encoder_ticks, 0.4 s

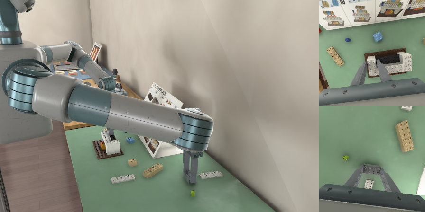R joints 74 39 -96 94 -104 75 -109, 613 -226 23, 0 0 -100, 23 97 0, 62. L joints 89 53 -117 127 72 -69 69, 451 265 66, 0 0 -100, -17 -99 0, 37. Torso joints 723. Base. Camera 19 -995 675, 47 81 -34, 86 -50 0
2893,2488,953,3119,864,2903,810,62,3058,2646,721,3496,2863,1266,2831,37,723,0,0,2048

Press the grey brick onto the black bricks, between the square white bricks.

2924,2492,965,3157,885,2939,835,52,3099,2671,724,3526,2897,1246,2821,37,724,0,0,2048
